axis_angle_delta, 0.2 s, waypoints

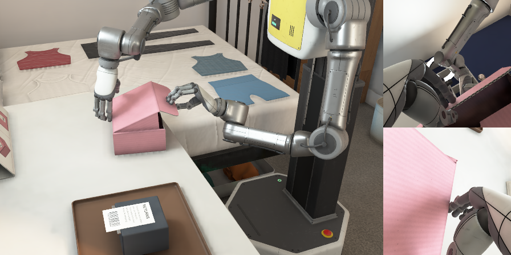R 721 -76 882, -17 -48 -86, 53 69 -49, 98, tips 9 -5 133, 24 108 135, 7 108 136, -11 108 131. L 539 11 902, 96 -17 -24, -24 4 -97, 11, tips 16 -35 135, 25 -61 135, 6 -62 136, -11 -61 131. Base. Camera 948 1263 1578, -31 -80 -51, -94 35 1

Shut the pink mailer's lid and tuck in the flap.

right position: 0.0 0.0 0.0; rotation: -0.25 0.79 0.56 0.1; gripper: 9.8; thumb: 0.0 0.0 0.0; index: 0.1 0.0 0.0; middle: 0.0 0.0 0.0; ring: 0.0 0.0 0.0
left position: 0.3 0.0 0.7; rotation: 0.12 -0.99 0.00 0.7; gripper: 1.0; thumb: 0.0 0.1 0.0; index: 0.0 0.5 0.0; middle: 0.0 0.0 -0.1; ring: 0.0 0.5 0.0
base: 0.0 0.0 0.0
